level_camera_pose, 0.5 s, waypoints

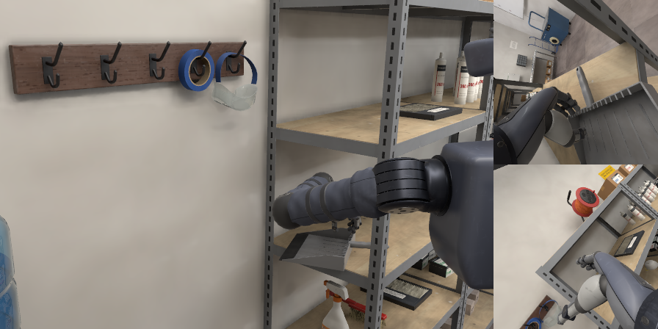R 625 -11 1258, -97 -9 24, 26 -17 95, 96, tips 15 -12 123, 21 106 124, 4 106 125, -13 107 122, -28 104 102. L 332 642 1555, -5 89 46, -100 -6 0, 33, tips 15 -23 124, 21 -71 126, 4 -71 126, -13 -72 122, -28 -73 109. Camera 730, 0 26 97, 100 -1 0
R656497564403491524526483595096t500500500i500500500m500500500r500500500l500500500 L583660639495589546400494500033t500500500i500500500m500500500r500500500l500500500

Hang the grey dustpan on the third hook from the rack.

L585661641508591540405494532033
